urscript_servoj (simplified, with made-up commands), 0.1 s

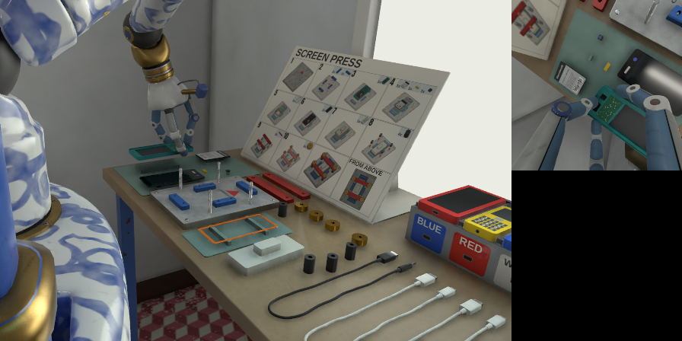R joints -114 -59 -122 98 -82 61 -79, 515 -307 62, 7 -34 -94, -24 91 -34, 43, tips 0 -6 146, 36 20 148, -36 20 148. Torso joints 527. Base. Camera -441 -117 359, 88 -33 -35, -33 -94 6
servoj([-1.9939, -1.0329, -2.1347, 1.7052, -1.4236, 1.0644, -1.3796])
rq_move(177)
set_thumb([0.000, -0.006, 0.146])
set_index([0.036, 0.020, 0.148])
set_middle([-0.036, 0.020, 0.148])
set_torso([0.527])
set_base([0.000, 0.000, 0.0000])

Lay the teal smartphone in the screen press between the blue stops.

servoj([-1.8560, -0.9608, -2.0983, 1.8217, -1.4063, 1.0293, -1.4140])
rq_move(204)
set_thumb([0.000, -0.003, 0.144])
set_index([0.029, 0.018, 0.147])
set_middle([-0.030, 0.017, 0.147])
